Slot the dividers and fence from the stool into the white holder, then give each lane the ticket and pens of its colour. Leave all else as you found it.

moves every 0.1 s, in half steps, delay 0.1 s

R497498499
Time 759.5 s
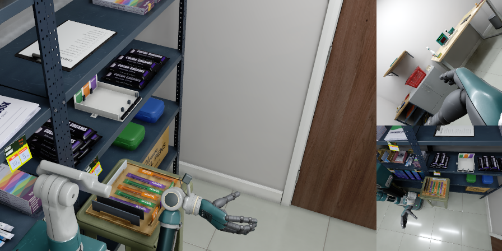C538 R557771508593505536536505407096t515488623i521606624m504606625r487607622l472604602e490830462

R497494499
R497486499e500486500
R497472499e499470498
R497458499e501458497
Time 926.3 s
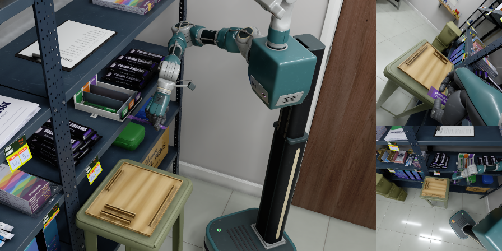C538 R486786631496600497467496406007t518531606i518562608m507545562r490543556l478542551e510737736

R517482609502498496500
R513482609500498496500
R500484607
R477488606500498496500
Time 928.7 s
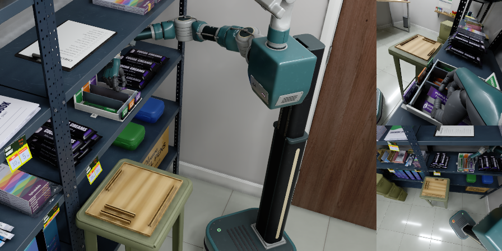C538 R441788688537592485469496405007t518531607i518562608m507545562r490543556l478542551e507734734

R503490499t500498500i500502500
R505480498499500502500t500497500i500503500
R508470493499502506500t499495500i499505500m500499502r500499502l500499501
R508470488498504514500i499505500m500498507r500500504l500498503
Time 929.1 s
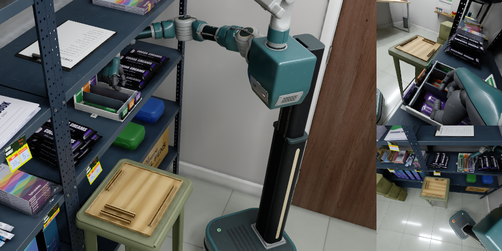C538 R441784687535592484469495405013t518528607i518565608m507545563r490542556l478542551e508733736

R507476485498506519500m500498507r500499503l501498506
R505486485497506521500t500499500m500499507r500498506l500499504
R503490484495506522500m500500505r500499505l500500503
R503492484495504522500m500501504l500500502
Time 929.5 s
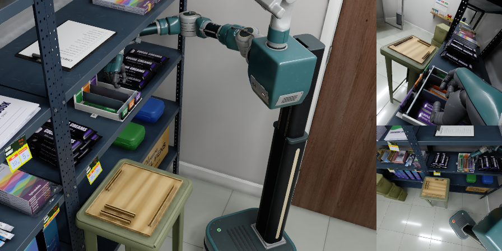C538 R441781684521596481466489406016t517525607i517569608m507543572r490540563l478540557e514731742

R503492484496506523500r500500502
R504492482496506523500r500500502
R506492483496506523500l501500501
R505492485496506523500r500500501
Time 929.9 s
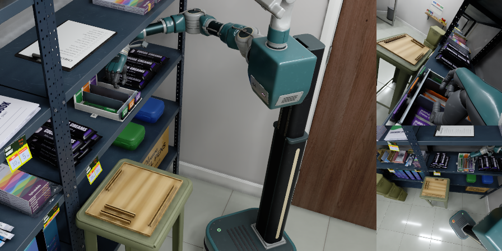C538 R441780681504597478465481408016t517525607i517569608m507544574r490541566l478540558e519730746

R503492484495506520500
R503492484495504520500l500499501
R503494484496504523500
R503494484496506523500
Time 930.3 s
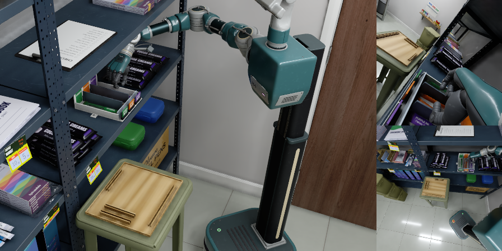C538 R440779678489596475466473410016t517525607i517569608m507544574r490540566l478539560e523728749

R505494485496506523500
R503492484497506521500
R503494484496506518500
R504494486497504516500
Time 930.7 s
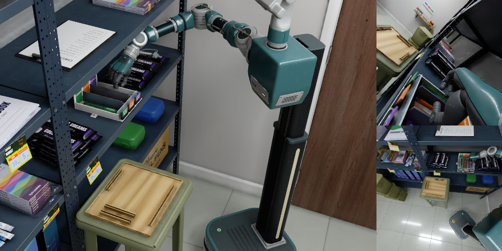C538 R440777674474593474466466412016t517525607i517569608m507544574r490540566l478539560e526726752

R504496491499502513500
R502496495499502508500
hold
hold
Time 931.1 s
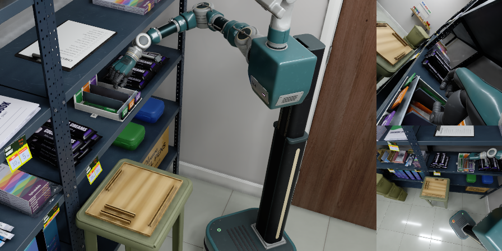C538 R439777673467591473467463413016t517525607i517569608m507544574r490540566l478539560e527726752

Ri500501500
Rt513507503i499508503m499500506r500499501
Rt536524500i500534508m498510532r500500517l500500504
Rt546543489i504558499m497553551r496527548l497508530
Rt534555474i507556489m498597527r493579545l487543544
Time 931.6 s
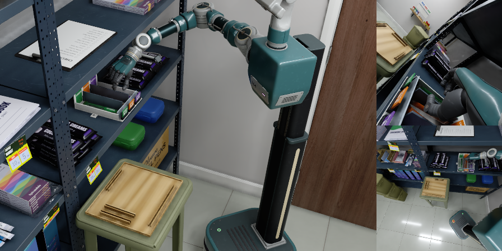C538 R439777673468591473467463413016t544539610i516592616m505548598r490539578l479539563e527726753

Rt505555467i508533486m500595491r493597513l478575523
Rt490538475i506513490r497573482l483568497
Rt494517485i504507493m501511492r500522488l495535486
Rt495502500i498494506m500492507r500503498l501513490
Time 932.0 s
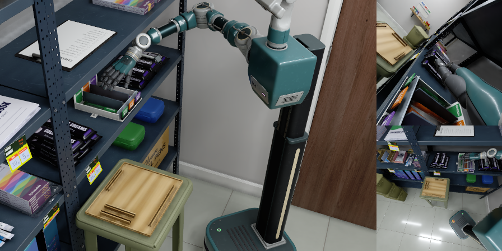C538 R439777673468591473467463413028t561602573i526640600m504650605r483639603l458615593e527726753

Rt496485511i491462525m499455521r501475514l502498501
Rt487471515i490430528m500413501r504432510l507462514
Rt477460508i496425514m502411463r506410475l515427496
Rt469459496i500447500m503447454r505435450l515432467
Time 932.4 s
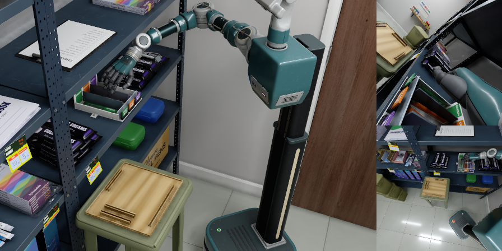C538 R439777673468591473467463413000t550582587i516587628m504575620r486585619l466592603e527726753

Rt477472495i501477496r503474458l505464458
Rt487484495i500496499m500497492r501496483l505493476
Rt494494498i500499500m500499494r501499493l503500492
Rt502503502m500500495r500501495l501500497
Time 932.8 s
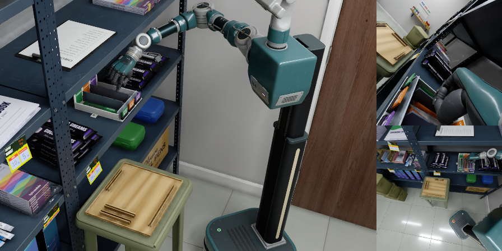C538 R439777673468591473467463413000t524545582i517550625m506543578r490540569l477538562e527726753

Rt502503502r500501497
Rt502503502
Rt502502502
Rt502496505
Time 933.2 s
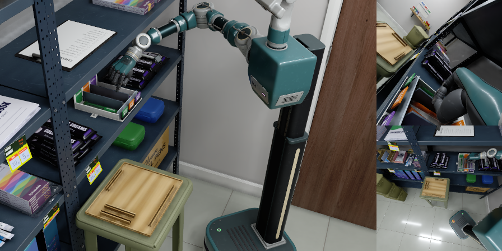C538 R439777673468591473467463413000t527547585i517550625m506544575r490540566l478538560e527726753

Rt502499504
Rt502498504
Rt502499503
Rt502499503
Rt502499503
